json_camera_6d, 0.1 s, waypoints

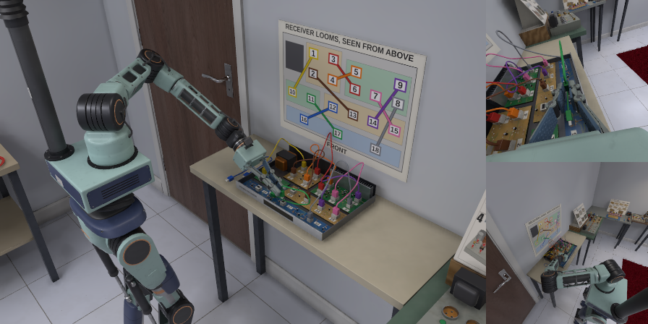R 116 87 1537, 61 72 -32, -75 40 -53, 11. Base. Camera 991, -6 -84 -55
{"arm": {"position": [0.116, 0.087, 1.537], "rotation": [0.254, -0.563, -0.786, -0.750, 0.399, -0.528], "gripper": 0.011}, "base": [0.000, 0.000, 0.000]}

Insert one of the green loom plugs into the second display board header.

{"arm": {"position": [0.117, 0.090, 1.540], "rotation": [0.271, -0.564, -0.780, -0.741, 0.395, -0.543], "gripper": 0.000}, "base": [0.000, 0.000, 0.000]}
